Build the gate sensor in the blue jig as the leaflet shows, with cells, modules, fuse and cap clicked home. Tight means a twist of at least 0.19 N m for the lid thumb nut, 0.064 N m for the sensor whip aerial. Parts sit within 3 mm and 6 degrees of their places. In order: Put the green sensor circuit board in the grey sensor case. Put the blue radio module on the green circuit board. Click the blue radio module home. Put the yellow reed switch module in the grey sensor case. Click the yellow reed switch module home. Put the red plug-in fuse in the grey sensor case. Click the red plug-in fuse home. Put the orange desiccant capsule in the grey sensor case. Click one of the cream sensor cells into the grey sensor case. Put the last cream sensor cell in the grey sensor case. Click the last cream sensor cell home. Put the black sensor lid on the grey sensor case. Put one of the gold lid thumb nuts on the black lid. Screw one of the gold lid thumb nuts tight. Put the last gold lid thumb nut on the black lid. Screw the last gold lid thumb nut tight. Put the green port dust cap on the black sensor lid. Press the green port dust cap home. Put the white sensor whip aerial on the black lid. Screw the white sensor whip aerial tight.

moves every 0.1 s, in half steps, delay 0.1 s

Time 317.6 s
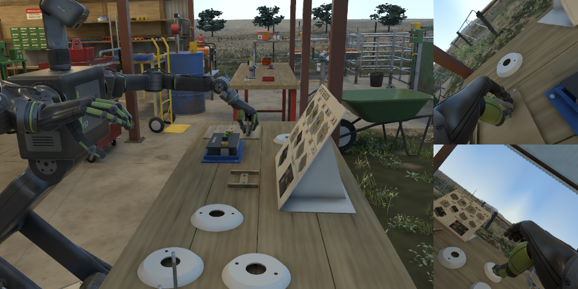C517 R447556441570571510570430510070t515505625i521589626m504589625r488590622l473591608e327518446 L530611659505600500401505511008t514469624i524447626m506446625r491459558l479460552e430559674

L502490499
L500476500r500498499l500499499
L502450499t503487497i497508497m500505498
L500422500e504476502
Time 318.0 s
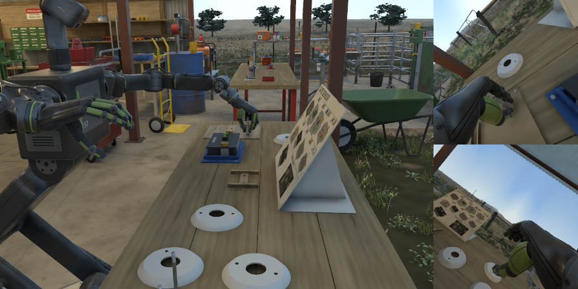C517 R447556441570571510570430510070t515505625i521589626m504589625r488590622l473591608e327518446 L530609659505600500401505511007t514469624i525447626m506446625r490458556l478458551e430559674

L497406492t503487496
L489406478
L477430455
L466464429
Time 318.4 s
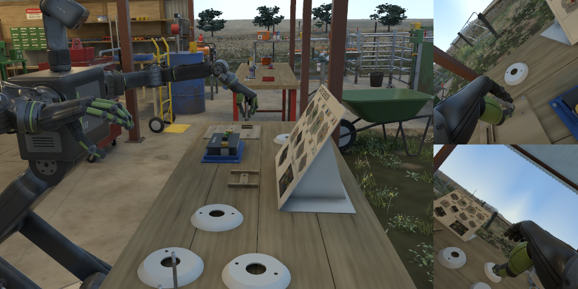C517 R447555441570571510570430510070t515505625i521589626m504589625r488590622l473591608e327518447 L528590656506600499401506511008t515469624i524447626m506446625r490457556l478458551e429553675

L458490412
L455496404
L455498407
L455500407497502500500
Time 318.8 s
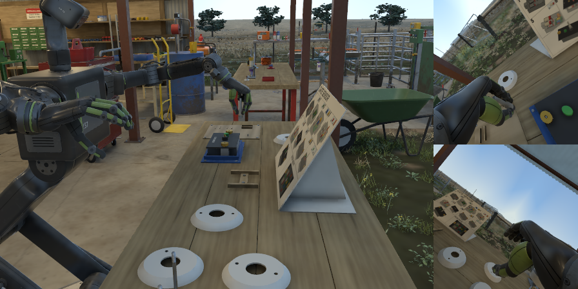C517 R447556441570571510570430510070t515505625i521589626m504589625r488590622l473591608e327518447 L521587639505600500401505511008t515469624i524447626m506446625r490457556l478458551e428553675

L454500405e512496496
L454500405498500501500e522494489
L458502412e527496486
L464512423498500501500
